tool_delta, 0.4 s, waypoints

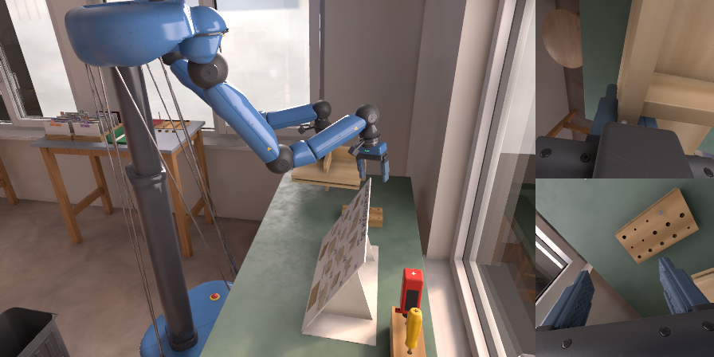R 335 641 1233, 16 99 -1, -76 13 64, 76. L 203 692 1551, 8 96 25, -32 26 -91, 19. Base. Camera 1648, -3 46 89, 100 6 0

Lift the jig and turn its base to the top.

R550404498505507490500 L527480470555514521481 B499500500
